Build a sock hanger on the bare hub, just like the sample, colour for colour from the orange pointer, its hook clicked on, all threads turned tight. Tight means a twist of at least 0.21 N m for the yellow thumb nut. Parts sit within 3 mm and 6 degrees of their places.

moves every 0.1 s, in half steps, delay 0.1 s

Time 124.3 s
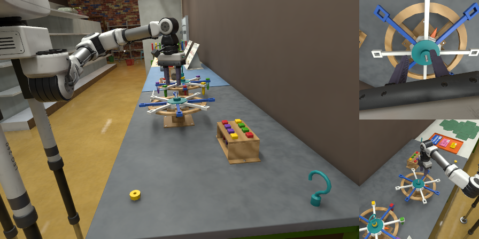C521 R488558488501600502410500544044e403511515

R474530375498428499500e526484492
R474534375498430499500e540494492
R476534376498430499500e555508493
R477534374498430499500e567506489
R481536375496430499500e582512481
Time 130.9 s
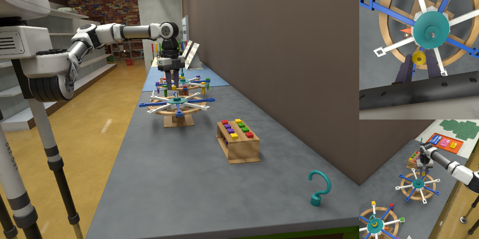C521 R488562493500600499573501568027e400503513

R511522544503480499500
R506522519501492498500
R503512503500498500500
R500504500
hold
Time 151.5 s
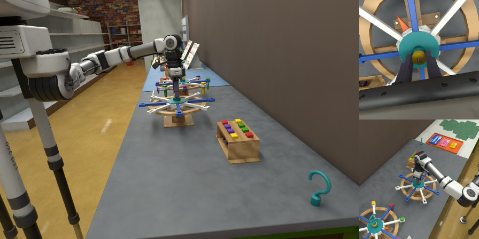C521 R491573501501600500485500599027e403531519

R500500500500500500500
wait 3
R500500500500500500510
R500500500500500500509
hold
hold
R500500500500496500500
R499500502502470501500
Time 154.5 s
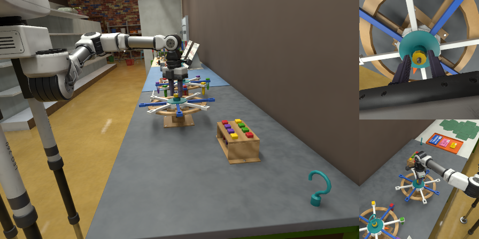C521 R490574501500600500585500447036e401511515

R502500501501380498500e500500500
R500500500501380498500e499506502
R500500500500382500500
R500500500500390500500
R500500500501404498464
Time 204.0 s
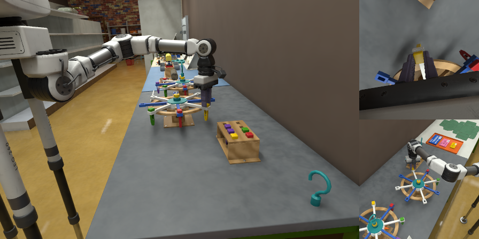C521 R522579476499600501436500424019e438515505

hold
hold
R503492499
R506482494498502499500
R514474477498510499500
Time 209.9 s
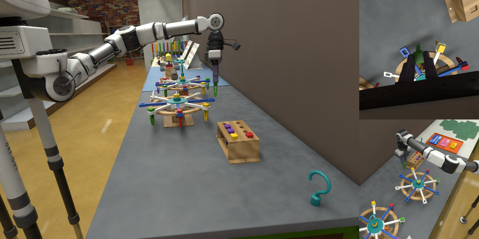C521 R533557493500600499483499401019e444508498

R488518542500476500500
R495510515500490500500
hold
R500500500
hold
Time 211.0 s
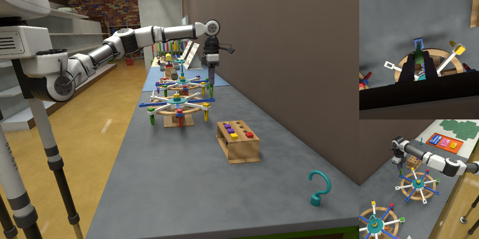C521 R532561504499600500504500400019e442510501

R500510500
R500512500
R500512500
R500512500
R500512500
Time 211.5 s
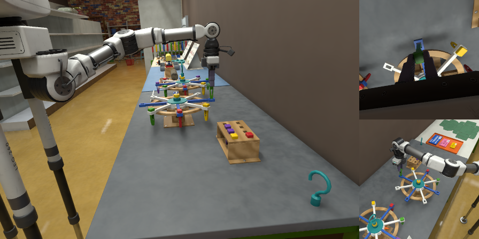C521 R531564504499600500504500400019e442511501

R500512500
R500512500
R500510500
R500510500
R500512500
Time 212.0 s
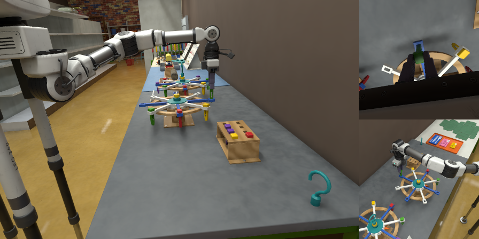C521 R532567504499600500504500400019e442512502

R500512500
R500512500
R502510501
R502512501
R500512500
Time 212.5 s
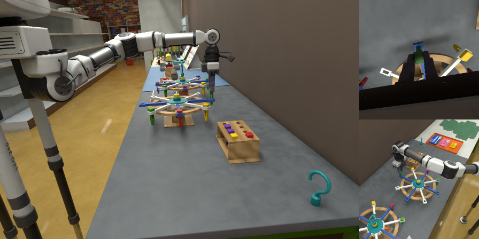C521 R532570504499600500504500400019e442514502

R500512500
R500510500
R500512500
R500512500
R500512500
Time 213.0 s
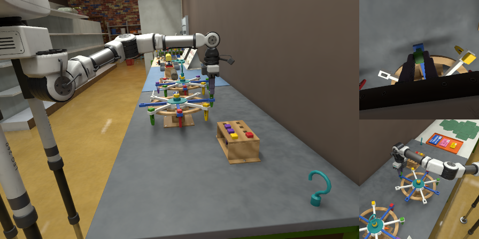C521 R532573504499600500504500400019e442515503

R502512501
R502512501
R503512499
R500500500
hold
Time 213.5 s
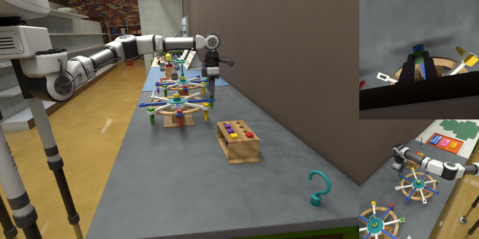C521 R531575504499600500504500400019e442516503

hold
hold
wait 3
R503498499
hold
R501500498
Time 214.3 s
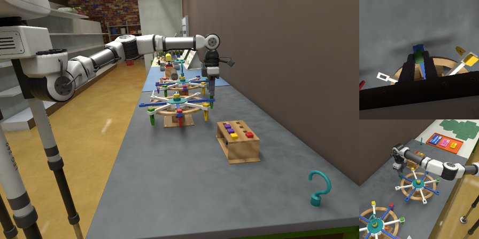C521 R532575504499600500504500400019e442516503

R501502498
R501506498
R503512499
R502516501
R502514501
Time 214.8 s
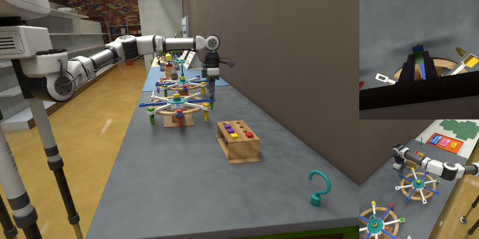C521 R531576504499600500504500400019e442517503

R502512501
R502512501
R502512501
R502510501
R502500501
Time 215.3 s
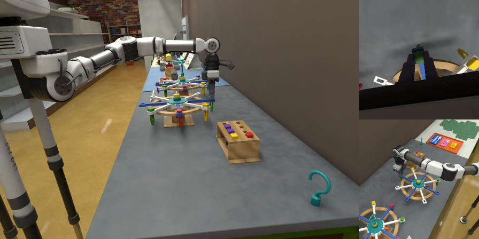C521 R531578504500600500504500400019e442518503

hold
hold
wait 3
R501500503500498500500
R503500505500496500500
R501500509500494500500
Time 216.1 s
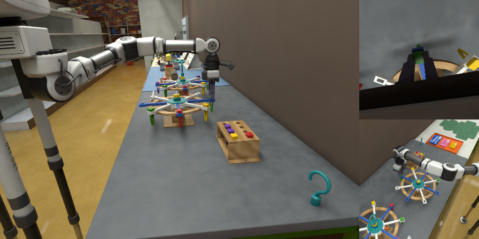C521 R531578504499600500504500400019e442518503

R501500509501494498500
R501500509
hold
R501500503500498500500
hold
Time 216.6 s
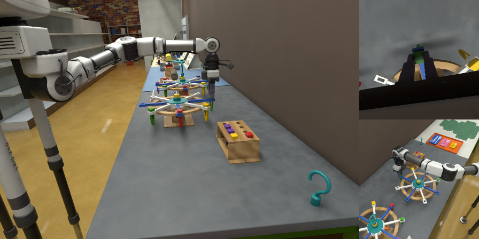C521 R531578505499600500508500400019e442518503

hold
R501500503502500501512
hold
hold
hold
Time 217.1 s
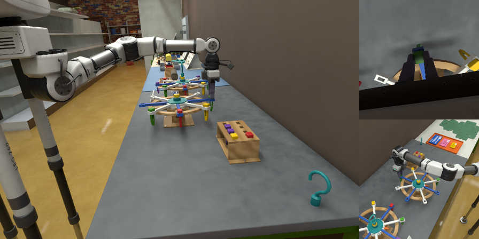C521 R531578506499600500508500400019e442518503

hold
hold
R501496498
R501488498500498500500
R501478484500490500500
R502470463501476498500
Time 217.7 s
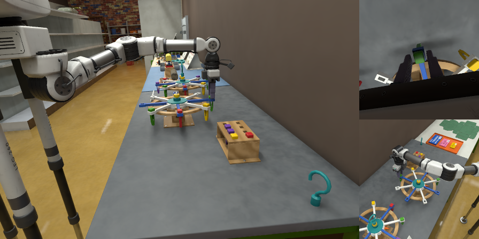C521 R532577506499600500509500400031e442517503

R505470434501460498500
R510478408500442500500
R512488388500430500500
R513496380501426498500
R511502379501424498500
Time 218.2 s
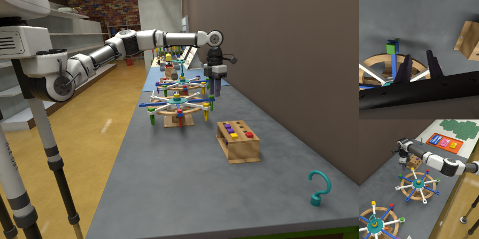C521 R533571487500600500548500412031e444511499

R511506379500424500500e533496471
R510514381500424500500e539508471
R512522382501424498500
R511526386501426498500
R508528393500432500500
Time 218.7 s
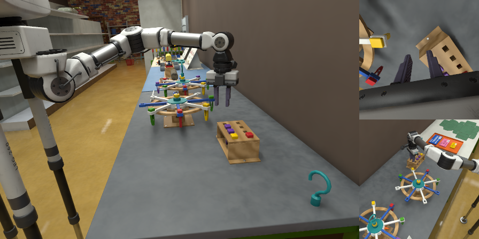C521 R536574455500600501593500463031e454509491

R508526414498444499500
R505520441498462499500
R503512467500478500500
hold
hold
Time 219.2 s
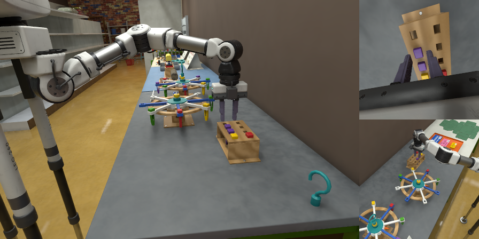C521 R537580435500600500600500506031e461508482

R500500500
hold
R500504500
R498510499
R497518501
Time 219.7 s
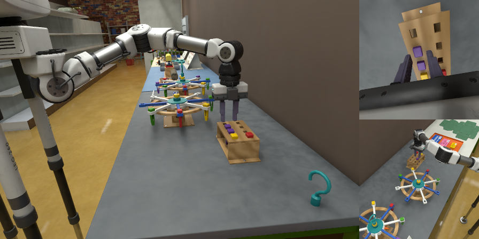C521 R537580435500600500600500507031e462508482

R497524501
R497526501
R498520499
R500512500
hold
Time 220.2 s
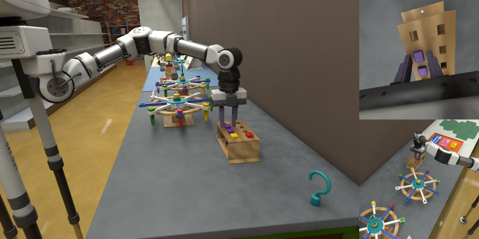C521 R537586435500600500600500507031e462510482

hold
R500500500498500499469
hold
hold
hold
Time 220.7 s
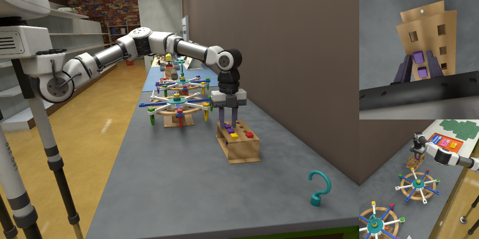C521 R537586435500600500600500507031e462511483

hold
hold
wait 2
R500488500
R500476500
R500456500
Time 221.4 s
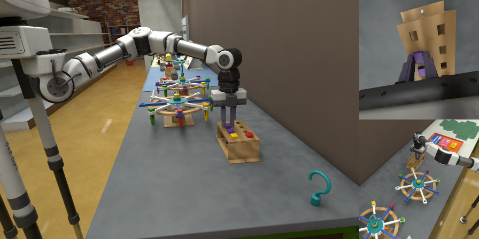C521 R537585435500600500600500507019e462511483

R498440499e493486502
R499428502e495492503
R499426502e496500505
R499426502e497500501
R498426506500502500500e496490499
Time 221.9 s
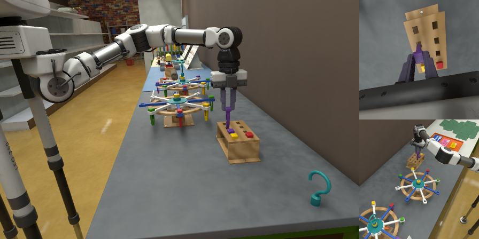C521 R536568435501600500600499507019e460508483

R493436527502506501500
R487446551502512501500
R483462583500518500500
R478476609500524500500
R474486622499526502500
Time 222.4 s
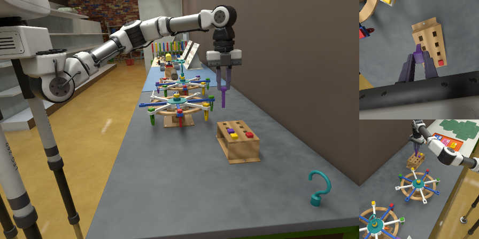C521 R534554448501600500600499496019e455504487

R471492623499528502500
R473498624500528500500
R473500624500528500500
R473504624500528500500
R473508624500528500500
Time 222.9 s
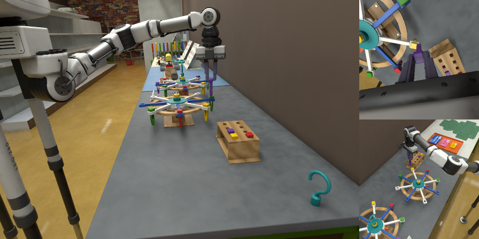C521 R527552481500600499596499471019e441506500

R472514621500528500500
R472518621500528500500
R474520622502528501500
R475522620502528501500
R476522610500526500500
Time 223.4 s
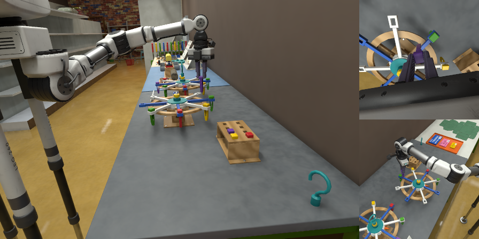C521 R520556513500600500585500447019e432511507

R479524594500522500500
R486522567500514500500
R492516537503508499500
R497508516503504499500
hold
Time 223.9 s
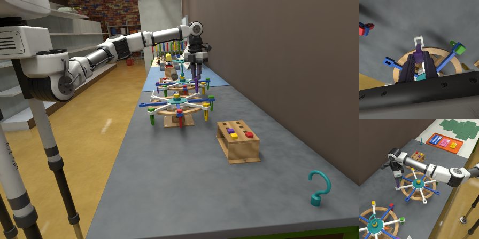C521 R516561532501600500576500436019e430516509

hold
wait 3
R501498498
hold
hold
hold
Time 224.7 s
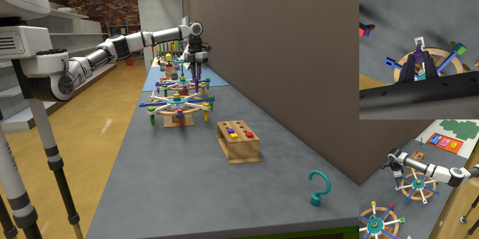C521 R516561532501600500576500435019e430516509

hold
R504500501499500502500
R506502502
R506504502497500501500
R504504501
R502504501
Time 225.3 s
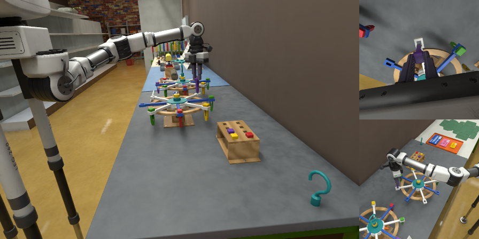C521 R517562532500600499576500435019e432516509

R500506500
R500510500
R500512500
R500512500
R500510500
